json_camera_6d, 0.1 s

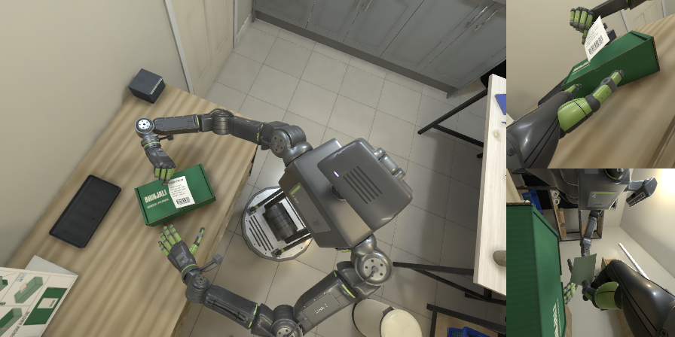R -330 61 872, -13 97 20, 85 22 -48, 0, tips 32 58 114, 19 38 119, 6 46 62, -10 43 56, -22 42 50. L -267 306 931, -18 8 98, 64 77 6, 75, tips 111 -59 57, 27 -144 96, 5 -154 101, -18 -145 97, -40 -123 85. Base. Camera 1885, 9 -32 -94
{"right": {"position": [-0.330, 0.061, 0.872], "rotation": [0.505, -0.109, 0.856, 0.853, 0.215, -0.476], "gripper": 0.000, "thumb": [0.032, 0.058, 0.114], "index": [0.019, 0.038, 0.119], "middle": [0.006, 0.046, 0.062], "ring": [-0.010, 0.043, 0.056], "little": [-0.022, 0.042, 0.050]}, "left": {"position": [-0.267, 0.306, 0.931], "rotation": [0.748, -0.636, 0.188, 0.638, 0.768, 0.059], "gripper": 0.075, "thumb": [0.111, -0.059, 0.057], "index": [0.027, -0.144, 0.096], "middle": [0.005, -0.154, 0.101], "ring": [-0.018, -0.145, 0.097], "little": [-0.040, -0.123, 0.085]}, "base": [0.000, 0.000, 0.000]}

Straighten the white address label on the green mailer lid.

{"right": {"position": [-0.336, 0.056, 0.876], "rotation": [0.464, -0.069, 0.883, 0.870, 0.220, -0.441], "gripper": 0.001, "thumb": [0.020, 0.064, 0.112], "index": [0.022, 0.024, 0.110], "middle": [0.006, 0.046, 0.062], "ring": [-0.010, 0.043, 0.056], "little": [-0.022, 0.042, 0.050]}, "left": {"position": [-0.243, 0.297, 0.902], "rotation": [0.769, -0.619, 0.159, 0.624, 0.781, 0.020], "gripper": 0.076, "thumb": [0.111, -0.058, 0.058], "index": [0.027, -0.143, 0.097], "middle": [0.004, -0.153, 0.102], "ring": [-0.018, -0.145, 0.097], "little": [-0.040, -0.123, 0.085]}, "base": [0.000, 0.000, 0.000]}
